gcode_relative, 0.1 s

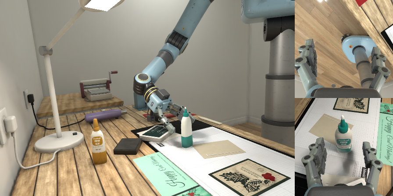R 364 -346 67, 40 73 -55, 87 -49 0, 75. L 501 241 210, 0 0 -100, 0 -100 0, 104. Camera 983 -208 287, -91 -37 -19, -36 93 -7

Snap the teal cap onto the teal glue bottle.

T1 G91 G1 X-18.1 Y-9.7 Z5.5 A-1.5 B0.8 C0.9 S69.0
